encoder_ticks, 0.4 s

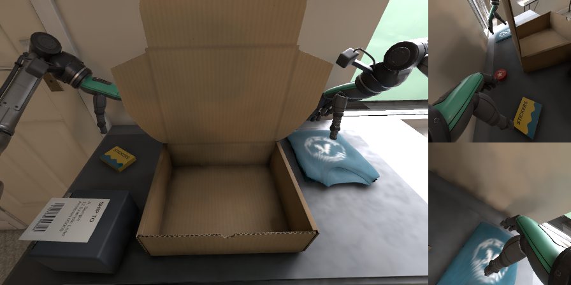R joints 94 53 -67 81 81 -74 24, 647 -263 882, -19 19 -96, 98 11 -18, 96, tips 15 -12 123, 21 106 124, 4 106 125, -13 107 122, -28 104 102. L joints 79 37 -25 60 85 -105 -51, 608 284 895, -19 -9 -98, -35 94 -2, 91, tips 15 6 124, 21 -100 125, 4 -100 125, -12 -100 122, -28 -99 105. Torso joints 141. Base. Camera 209 6 1185, 76 6 -65, 6 -100 -2
3114,2651,1291,2969,2970,1210,2322,96,15,-12,123,21,106,124,4,106,125,-13,107,122,-28,104,102,2944,2463,1760,2732,3013,848,1473,91,15,6,124,21,-100,125,4,-100,125,-12,-100,122,-28,-99,105,141,0,0,2048

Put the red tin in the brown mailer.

3100,2620,1286,2925,2959,1234,2305,96,15,-12,123,21,106,124,4,106,125,-13,107,122,-28,104,102,3042,2300,1690,2508,2961,871,1345,90,15,6,124,21,-99,125,4,-100,125,-12,-100,122,-28,-99,105,141,0,0,2048
